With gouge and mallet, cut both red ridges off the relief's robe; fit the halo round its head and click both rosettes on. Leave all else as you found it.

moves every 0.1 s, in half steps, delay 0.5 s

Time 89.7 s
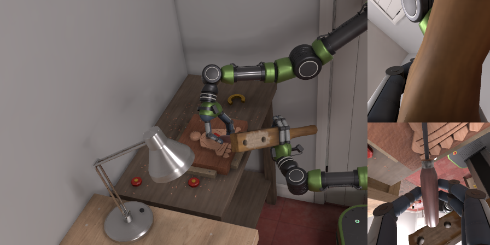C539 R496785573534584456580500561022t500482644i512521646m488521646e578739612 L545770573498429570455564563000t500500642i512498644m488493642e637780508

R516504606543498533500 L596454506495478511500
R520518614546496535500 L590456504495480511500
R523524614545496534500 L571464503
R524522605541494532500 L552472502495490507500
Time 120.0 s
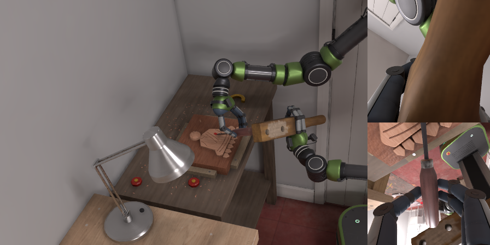C539 R509784579536583457575501566022t500482644i512521646m488520646e587750616 L556771585494429570457565562000t500501642i512498644m488492642e646780506

R501498506 L523478482496480519500
R500498503 L480510518498526482500
L447544558501570447500
L439554572502582435500
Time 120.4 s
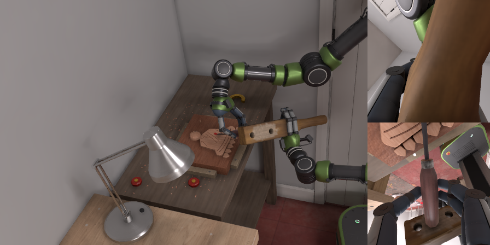C539 R509785579536583457575501566022t500482644i512521646m488520646e587750616 L555772586494430571460567562000t500501642i512498644m488492642e643780507

R500500503 L475520532497534473500
L522474476494472523500
L555456453494444550500
L559448451497440557500
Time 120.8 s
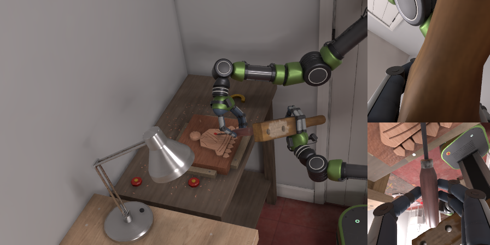C539 R509784579536583457575501567022t500482644i512521646m488520646e587750616 L556770585494429571454565561000t500501642i512498644m488492642e647780505

R502498504 L532472476498472528500
L490504510500516490500
L452538552500562451500
R499500502 L436558574501586432500
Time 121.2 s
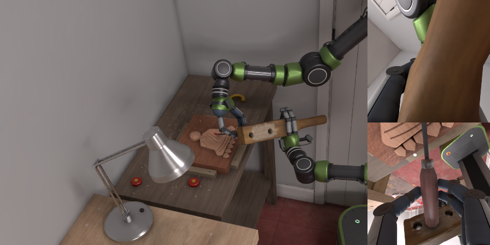C539 R508784579536583458575501566022t500482644i512521646m488520646e587750616 L554772586493430572462568563000t500501642i512498644m488492642e642780507

L467530540498546464500
L510482485495486514500
R506502502 L534468465494464533500
R502496504t500525488m500481493 L527466472497472529500
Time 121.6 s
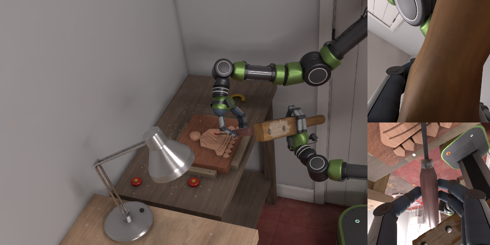C539 R509784580536583457575501566022t500482644i512521646m488520646e587750616 L558769583493429570446562557000t500501642i512498644m488492642e652779503

hold
hold
hold
hold
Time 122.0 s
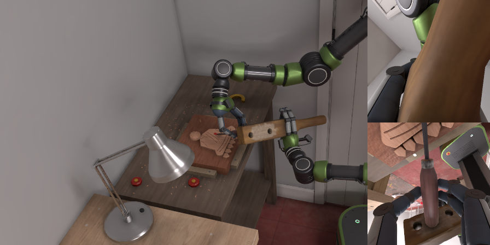C539 R508785579536583458575501566022t500482644i512521646m488520646e587750616 L554773587494430571465568564000t500501642i512498644m488492642e641780507

L525482486498482520500
L539474476500468532500
L522484489500486517500
L489506516499520487500
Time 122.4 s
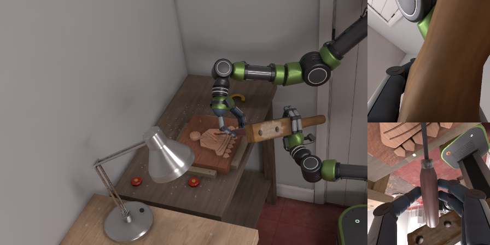C539 R509784580536583457575501566022t500482644i512521646m488520646e587750616 L556770584493430571453565560000t500501642i512498644m488492642e648780505

L452538554500564451500
L436556577500586434500
L466528542497546466500
L512482486494484515500
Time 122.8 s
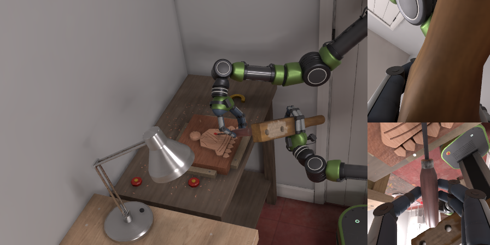C539 R509784579536583457575501566022t500482644i512521646m488520646e587750616 L560767581493429570441559555000t500501642i512498644m488492642e653779503

L551460455495448545500
R502498504 L561446448497438559500
R501498506 L539466469497464532500
L499496502498506496500
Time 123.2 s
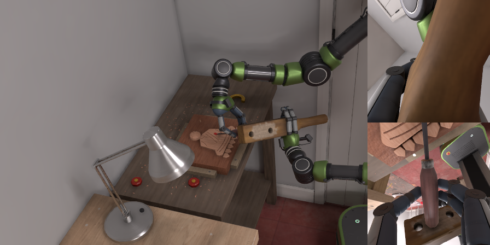C539 R508784579536583457575502566022t500482644i512521646m488520646e587750616 L552773588496428570473568568000t500501642i512499644m488491642e638780509

R500500503 L457530543500554458500
R499500502 L434558576501586432500
L459536552498558457500
L503490495495496507500
